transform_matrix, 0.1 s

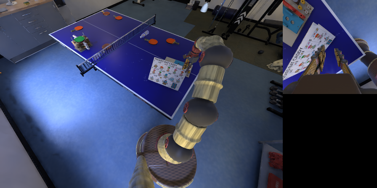R 704 -292 336, 0 0 -100, -99 -17 0, 34. Base. Head -3 60. Camera 47 183 1038, 49 -2 -87, -5 -100 0
matrix: 0.172 -0.985 -0.001 0.704 -0.985 -0.172 0.000 -0.292 0.000 0.001 -1.000 0.336; gripper: 0.034
base: 0.000 0.000 0.000
head: -0.050 1.052

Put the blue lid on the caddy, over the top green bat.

matrix: 0.172 -0.985 0.000 0.703 -0.985 -0.172 -0.001 -0.292 0.001 0.000 -1.000 0.336
base: -0.012 -0.043 0.018
